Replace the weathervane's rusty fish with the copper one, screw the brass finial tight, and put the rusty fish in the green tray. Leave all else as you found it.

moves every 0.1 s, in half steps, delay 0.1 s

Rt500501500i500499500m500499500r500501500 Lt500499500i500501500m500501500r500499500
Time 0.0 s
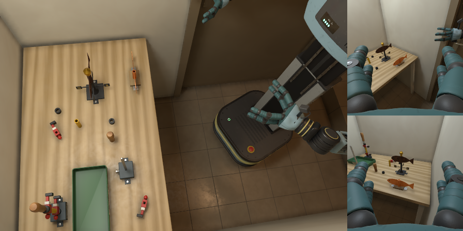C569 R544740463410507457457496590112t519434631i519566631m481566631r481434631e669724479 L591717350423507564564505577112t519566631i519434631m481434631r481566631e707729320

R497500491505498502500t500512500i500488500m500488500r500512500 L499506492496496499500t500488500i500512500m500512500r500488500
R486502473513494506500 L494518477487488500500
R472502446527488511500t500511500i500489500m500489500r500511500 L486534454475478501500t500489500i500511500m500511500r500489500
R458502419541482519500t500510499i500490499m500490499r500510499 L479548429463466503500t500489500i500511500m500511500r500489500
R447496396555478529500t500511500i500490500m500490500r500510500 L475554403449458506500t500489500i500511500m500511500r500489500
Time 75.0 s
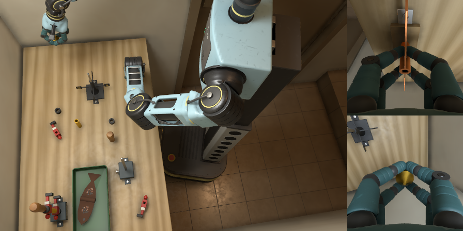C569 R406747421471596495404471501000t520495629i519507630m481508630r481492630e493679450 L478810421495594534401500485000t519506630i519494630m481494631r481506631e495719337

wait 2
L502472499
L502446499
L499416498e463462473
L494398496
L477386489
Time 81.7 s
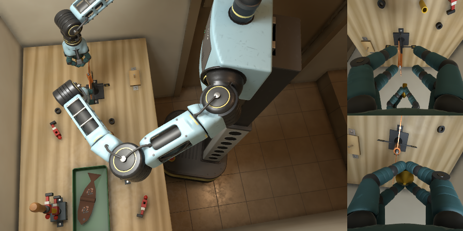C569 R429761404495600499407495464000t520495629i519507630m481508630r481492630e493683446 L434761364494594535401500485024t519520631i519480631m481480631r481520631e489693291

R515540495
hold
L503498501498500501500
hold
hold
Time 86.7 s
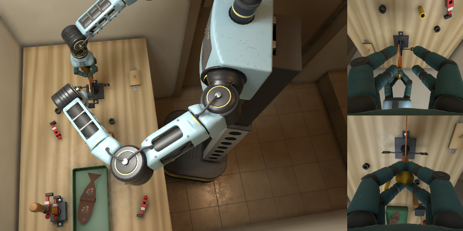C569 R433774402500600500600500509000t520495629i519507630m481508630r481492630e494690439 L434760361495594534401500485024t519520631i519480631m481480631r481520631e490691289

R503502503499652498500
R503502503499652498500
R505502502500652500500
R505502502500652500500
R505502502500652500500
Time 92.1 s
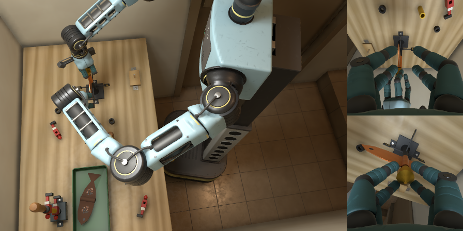C569 R433774402500600500436500577018t519483631i519517631m481517631r481483631e495691440 L434760361495594534401500485024t519520631i519480631m481480631r481520631e490691289

R503498501500344500500
R503498503500344500500
R504498501500356500500
R505498502500398500500
hold
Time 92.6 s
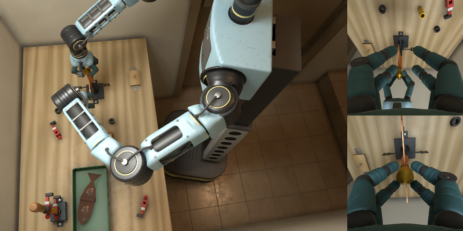C569 R433774402500600500402500480018t519483631i519517631m481517631r481483631e495692440 L434760361495594534401500485024t519520631i519480631m481480631r481520631e490691289

hold
hold
hold
Rt500501500i500499500m500499500r500501500
R505498502498510501500t500505500i500495500m500495500r500505500
R504498501498528501500
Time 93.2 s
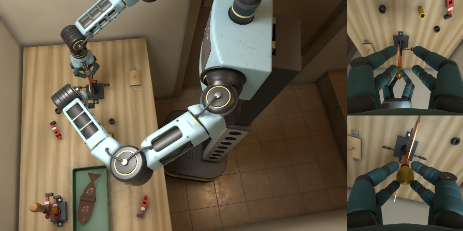C569 R433774402500600500410500457017t519483631i519517631m481517631r481483631e495692440 L434760361495594534401500485024t519520631i519480631m481480631r481520631e490691289

R503498501498568501500t500505500i500495500m500495500r500505500
R503498503500610500500t500502499i500497499m500497499r500503499
R505498502500638500500t500505498i500492497m500492497r500508497
R505498502500652500500t500511495i500484493m500484493r500516493
R504498501500656500500t500513494i500482491m500481491r500518491
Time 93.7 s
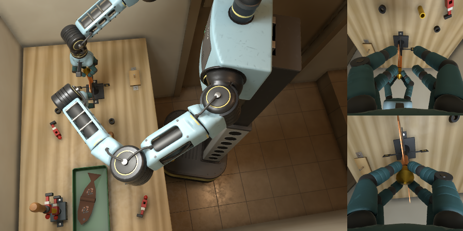C569 R433774402500600500400500507006t519488631i519511630m481512631r481489630e495692440 L434760361495594534401500485024t519520631i519480631m481480631r481520631e490691289

R504498501500658500500t500511495e498494490
R504498501500658500500i500485493r500515493
R504496501500658500500t500508497i500486493m500486493r500514493
R505496502500658500500
R505496502500658500500t499507497i500487494m500487494r500513494
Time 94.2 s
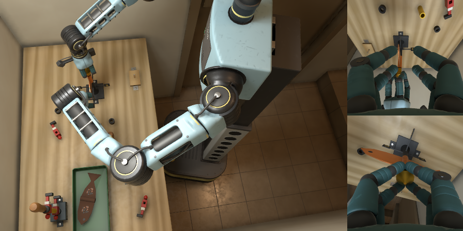C569 R433774402500600500472500596000t519493629i519508630m481508630r481492630e494691439 L434760361495594534401500485024t519520631i519480631m481480631r481520631e490691289

R504498501500658500500i500488494
R504498501500658500500t499505498i500489495m500488495r500511495
R504498501500656500500i500490495m500489495
R504498501500656500500t499504499i500491496m500490496r500510496
R504498501500658500500r500509496
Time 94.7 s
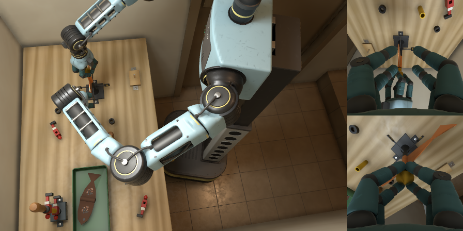C569 R433774402500600500566500575000t519493629i519508630m481509630r481492630e494690439 L434760361495594534401500485024t519520631i519480631m481480631r481520631e490691289

R504498501500658500500t499504499i500492497m500491497
R504498501500658500500t499503499m500492497r500508497
R504498501500658500500i500494498m500493497r500506498
R504498501500658500500t499501499i500495498m500495498r500505498
R504498501500658500500t499500500i500497499m500496499r500504499
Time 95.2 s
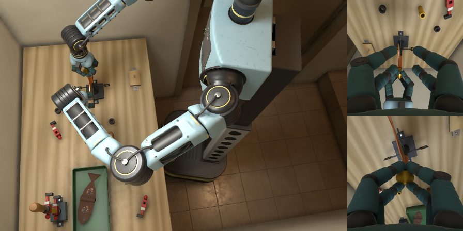C569 R433774402500600500597500475000t519493630i519508630m481509630r481491630e494690439 L434760361495594534401500485024t519520631i519480631m481480631r481520631e490691289

R504498501500658500500i500498499m500498499r500503499
R503498501500658500500m500497499
R503498503498658501500
R503500503498656501500m500497499r500503499
R505500502498656501500t499501500i500498500m500498499
